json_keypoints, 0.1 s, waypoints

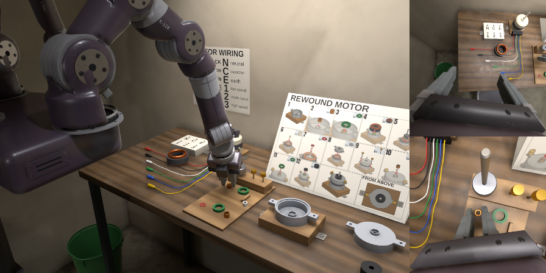R 497 -207 36, 40 15 -90, 34 -94 0, 21. L 402 257 293, 48 -12 -87, -22 -98 1, 94. Base. Camera -279 -745 571, 72 58 -37, 61 -79 -5
{"right": {"points": [448.3, -225.3, 144.2, 489.5, -187.8, 35.9, 503.7, -226.5, 35.7]}, "left": {"points": [343.5, 270.4, 396.9, 389.2, 200.9, 293.3, 414.1, 312.2, 292.4]}, "base": [0.0, 0.0, 0.000]}

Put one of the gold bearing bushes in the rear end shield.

{"right": {"points": [451.1, -224.9, 134.3, 492.4, -188.1, 25.8, 506.4, -226.9, 25.8]}, "left": {"points": [342.9, 270.8, 397.2, 388.2, 200.8, 293.7, 413.7, 311.9, 292.6]}}
